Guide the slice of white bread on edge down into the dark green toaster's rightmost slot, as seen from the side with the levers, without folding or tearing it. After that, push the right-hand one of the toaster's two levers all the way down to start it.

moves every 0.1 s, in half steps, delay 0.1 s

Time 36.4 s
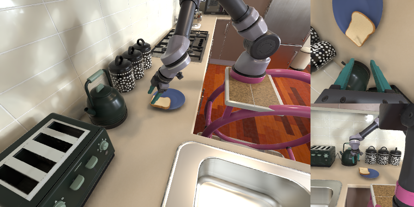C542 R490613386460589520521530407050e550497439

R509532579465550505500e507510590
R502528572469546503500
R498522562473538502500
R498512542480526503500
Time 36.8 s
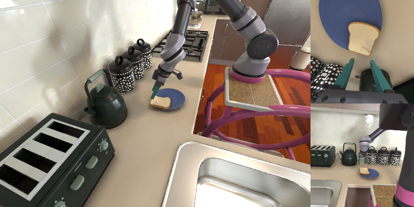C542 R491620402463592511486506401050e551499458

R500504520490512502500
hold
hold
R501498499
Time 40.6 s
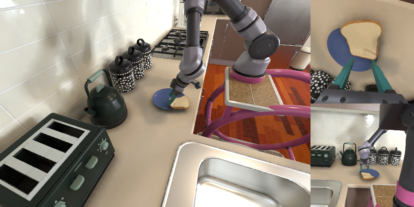C542 R516627398470591529479523405053e549499444

R555478456552502484500
R552486456554500483500
R548494457554500483500
R542502457552502484500
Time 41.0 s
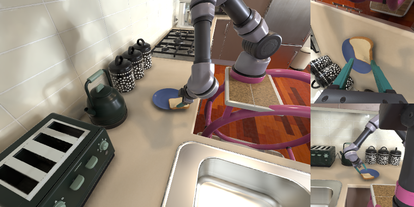C542 R527623389480577560484558420053e548502415

R539508457552502484500e507574364
R534516466552502484500
R525522477551500485500
R515526490549500484500
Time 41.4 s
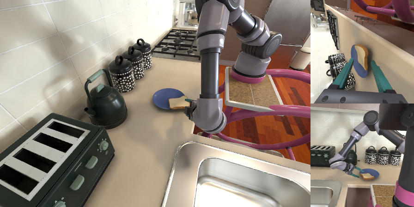C542 R535625381490551585492585448053e549517387

R508528497547500484500
R504518501531500491500
hold
R500498503
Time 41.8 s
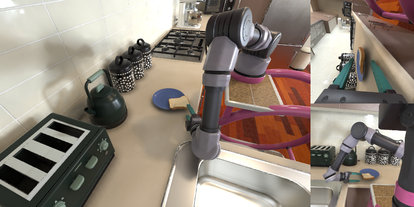C542 R537631379493523597502597477053e555534367

hold
hold
hold
R501498504
R503498506
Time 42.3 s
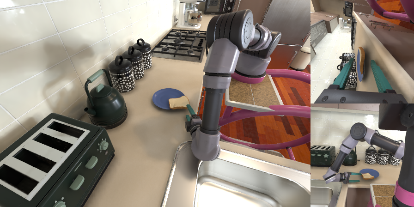C542 R537631379493522597501597478053e555534366

hold
hold
hold
R507498513500488500500
R513498524500476500500e500480508
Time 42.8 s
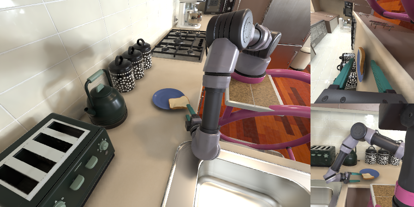C542 R537631380493523597501597477053e555534367

R516498530500470500500e502478510
R510498530500470500500e503480508
R503496531500476500500
R497498534500484500500
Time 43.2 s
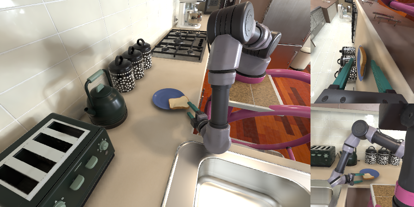C542 R539631385474522594506597478053e555530369

R492498537500490500500
R489498534500492500500
R489498528
R493498521500498500500
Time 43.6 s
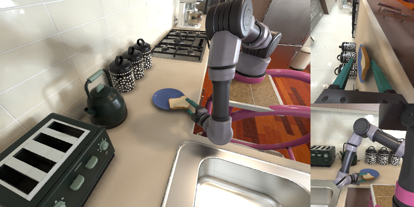C542 R537631392466523591508597479053e554527372

R497498511
hold
hold
R503498500500500500497
hold
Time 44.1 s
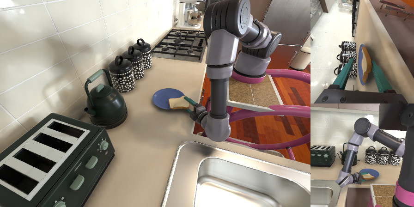C542 R536631395465523591508597479053e553527373

hold
R501498501500500500497
hold
R501498501500500500497
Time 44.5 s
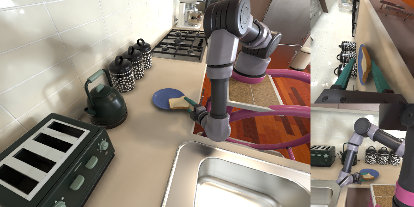C542 R536631395465523591508597479048e553527373

hold
R503498500500500500497
hold
R501498501499500501497
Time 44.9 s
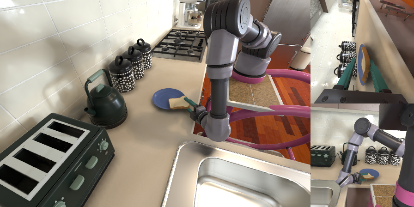C542 R536631395465523591509597479042e553527373

R501498501
R501498501500500500497
hold
R503498500500500500497
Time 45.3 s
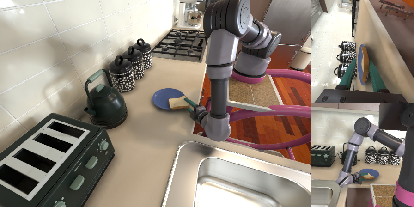C542 R536631395465523591508597479036e553526373

hold
R501498501500500500497
R501498501
R501498501500500500497
